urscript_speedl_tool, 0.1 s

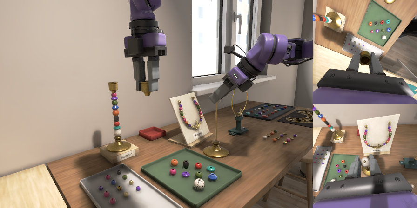R 195 132 662, -56 71 44, 62 0 79, 27. L -26 64 506, 0 100 0, 82 0 -58, 30. Base. Camera 332, -1 22 98, 100 5 0

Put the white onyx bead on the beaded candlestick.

speedl(in_tool([-0.162, 0.003, 0.167, 0.00, 0.00, 0.00]), a=5) # right
rq_move(194) # right
speedl(in_tool([0.000, 0.000, 0.000, 0.00, 0.00, 0.00]), a=5) # left
rq_move(255) # left
set_base([0.000, 0.000, 0.00])
